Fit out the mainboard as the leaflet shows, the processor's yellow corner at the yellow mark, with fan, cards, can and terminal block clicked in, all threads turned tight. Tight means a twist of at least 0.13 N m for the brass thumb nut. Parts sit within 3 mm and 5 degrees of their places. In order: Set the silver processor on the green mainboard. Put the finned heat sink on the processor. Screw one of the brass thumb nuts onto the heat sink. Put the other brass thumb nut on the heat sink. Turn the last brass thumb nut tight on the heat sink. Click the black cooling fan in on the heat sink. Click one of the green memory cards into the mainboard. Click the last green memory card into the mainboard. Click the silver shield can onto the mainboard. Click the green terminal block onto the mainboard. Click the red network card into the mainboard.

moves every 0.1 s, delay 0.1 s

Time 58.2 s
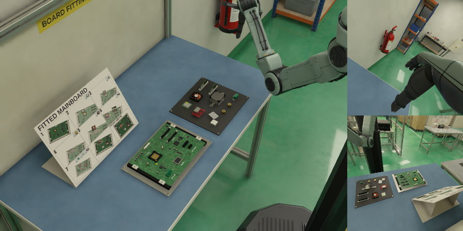C546 R586772653496599514549490587115t519487648i527625649m505626650r484626645e609769555

hold
Rm500498500
Ri497500500m500477498r500488501
Ri495500500m501448482r500451492
Ri493500499m502436455r502430465
Rm502454450r503440438
Rm502480464r504472445
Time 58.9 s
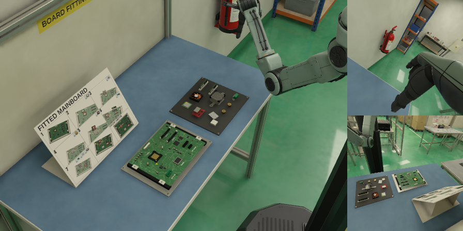C546 R586772653496599514549490587084t519487647i520622650m507558609r485554611e609769555

Rm501495486
Rm500498492r500500491
Ri500501500m500500494
R496497497t500503501i500497500m500500496
R491492491502500501500t500507501i500494500
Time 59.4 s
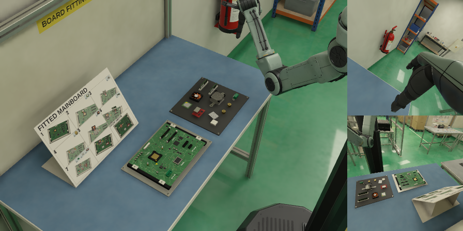C546 R586771652496599514549490587080t520487648i520620650m508553590r487548580e609769555

R483491484505500502500t500510501i500491500
R477494478507500504500t500511500i500490500
R472497474509500506500t500510500i500490500
R470500471510500507500t500510500i500489498
R469502471509500507500t500510500i500489492
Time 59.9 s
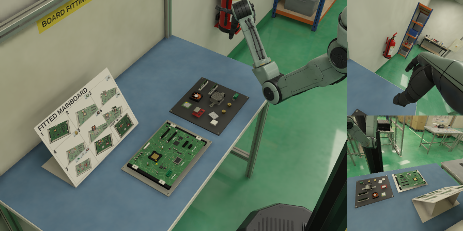C546 R572768641487595528550482584056t520504649i520604650m508553590r487548580e607775543

R468505472505499506500t500510495i501490486
R467507472501499504500t501511488i502491483
R467509473499499503500t501510484i502492488
R468510473498499503500t501507487i501491495
R468512474497499502500t501507491i501491499
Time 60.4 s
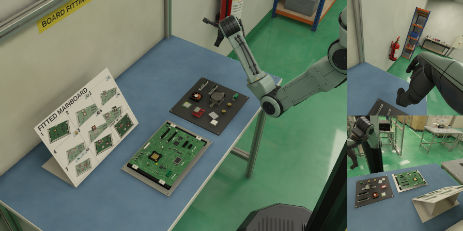C546 R554772626479593532551483584031t521520633i522587630m508553590r487548580e603779533

R469515474497500502500t501508495i501495500
R470517475498500502500t501510498i501497500
R471520475498499502500t499499501i500498499m500500499r500500499
R472522476498499503500t500505498i501490497m500500497r500500497
R474526478498499502500t500500499i499499500m501500500r500501500
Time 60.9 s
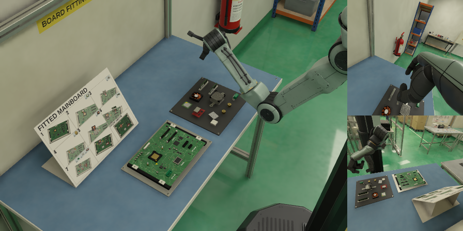C546 R538782612476593528551488585019t521528630i523579629m508553589r487548579e599780526

R476529480498499502500t501504499i500502501m500500501r500500501
R478532482497500501500t501503499i500501500m500500501r500500501
R481535485497500500500t500502500i500502500m500500501
R485535488497499499500
R490533491497499499500
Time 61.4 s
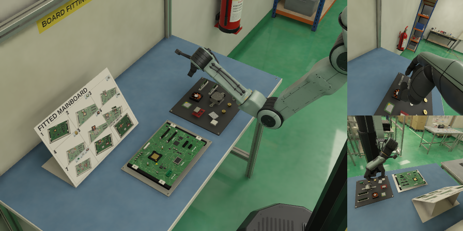C546 R527800602475594524550492586015t522533628i523580630m508552590r487548579e599781521

R493528494
R496523497499500500500
R498518498499500500500
R499515499
R500511500
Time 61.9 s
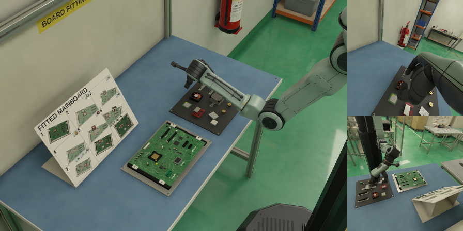C546 R524812600476595522550493586015t522533628i523580630m508552590r487548579e600781519

R500509500
R500506500
hold
hold
R500501499499500499500
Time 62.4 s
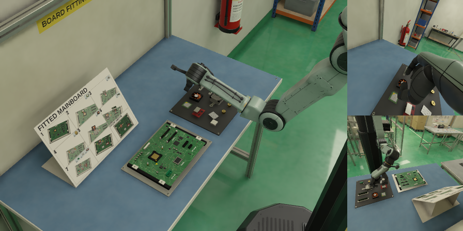C546 R524815600476595521550493586015t522533628i523580630m508552590r487548579e600782519

R497510496498501498500
R494521494497502497500
R493531495494504494500
R494537497490504492500
R495535499489504490500
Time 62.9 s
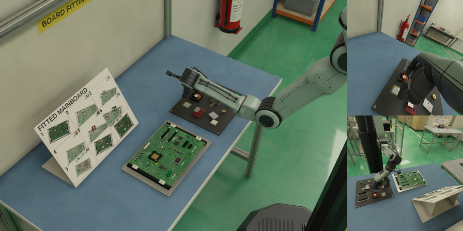C546 R522828598485598513554497584015t522533628i523580630m508552590r487548579e593778522

R497529500490503490500
R499522501492502492500
R500518500494502494500
R500514500497502496500
R500511500
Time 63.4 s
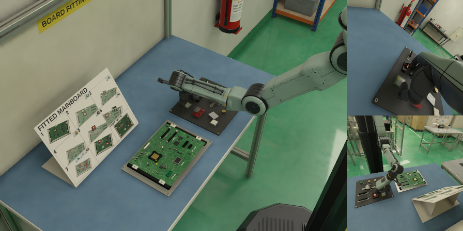C546 R522841597500600500558500581015t522533628i523580630m508552590r487548579e582768529

R500506500499500500500
hold
R500500500500500500500
R500500500
hold
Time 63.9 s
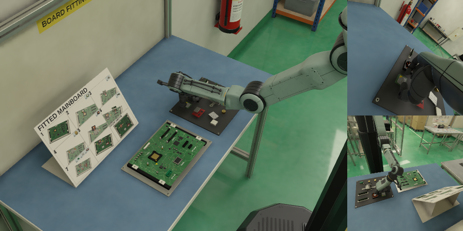C546 R522843597500600500558500581015t522533628i523580630m508552590r487548579e581768529

hold
hold
R500503500
R500506500
R500506500
R500505500
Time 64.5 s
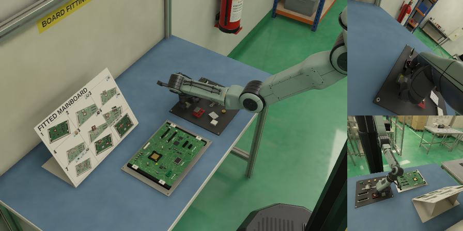C546 R522844597500600500558500581015t522533628i523580630m508552590r487548579e581767530

R500506500i500500501
R500506500
hold
hold
R500500500i500500501
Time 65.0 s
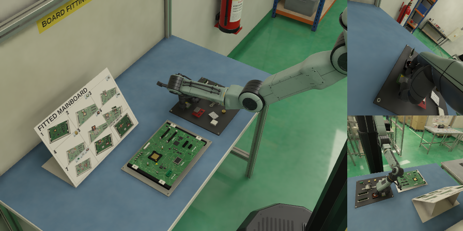C546 R522844598501600501558499581015t522533628i523580630m508552590r487548579e580767530

R500494500
R501492505
R501493509500497500500
R500496507500486500500
R500499502499475500500
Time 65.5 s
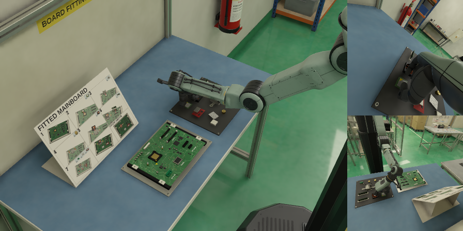C546 R522841600501600500550500586015t522533628i523580631m508552590r487548579e583769530

R501500499500468501500
R501500499500465501500
R501501499500465501500
R500500500501466501500
R500500500501467501500
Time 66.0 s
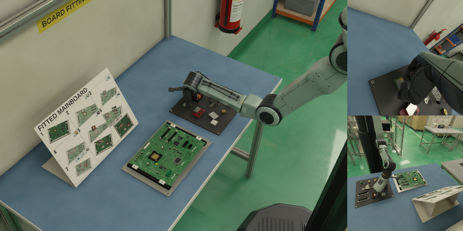C546 R522842600501600500490500599015t522533628i523580631m508552590r487548579e601781523

R500500500500468501500
R500500500500470501500
R500500500500471501500
R500501500499472501500
R500501500499473501500
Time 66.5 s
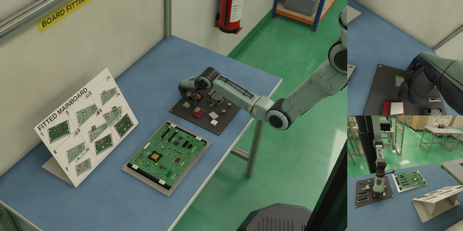C546 R522842600501600500437500578015t522533628i523580631m508552590r487548579e609784523

R500500500500473501500
R500499500500473501500
R500500500499475501500
R500502500499484500500
R500503500
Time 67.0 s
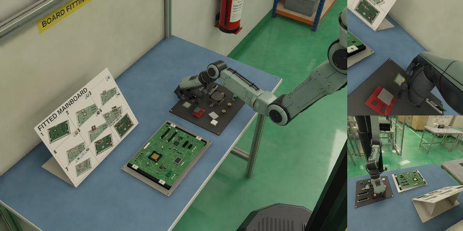C546 R522842600500600500410500543015t522533628i523580631m508552590r487548579e610783529

hold
hold
hold
hold
R500504500
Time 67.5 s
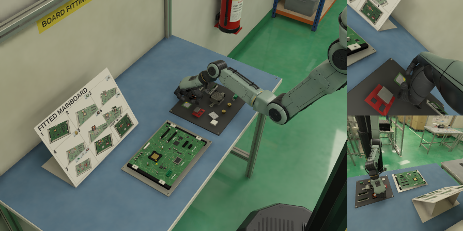C546 R522842600500600500410500543015t522533628i523580631m508552590r487548579e610782529

R499507500
R499507500
R500506500
R500505500
R500504500
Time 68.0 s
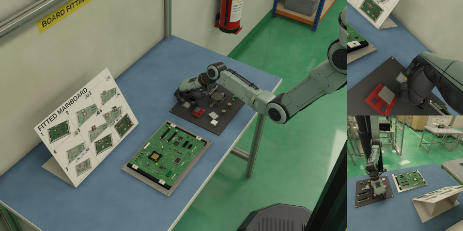C546 R522846600500600500410500543015t522533628i523580631m508552590r487548579e610782529

hold
Rt500500501
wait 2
Rt500503501i500496500
Rt500505500i500494499
Rt500504500
